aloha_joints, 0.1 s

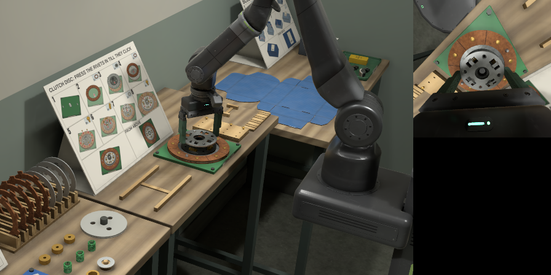R joints -10 39 100 0 40 44, 497 7 54, 0 0 -100, 57 82 0, 100. Torso joints 490. Base. Camera -200 1625 939, 34 -82 -45, -91 -42 7
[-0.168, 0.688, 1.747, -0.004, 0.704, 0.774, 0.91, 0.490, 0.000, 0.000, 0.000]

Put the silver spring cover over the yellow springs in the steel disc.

[-0.167, 0.695, 1.749, -0.004, 0.695, 0.774, 0.82, 0.490, 0.000, 0.000, 0.000]
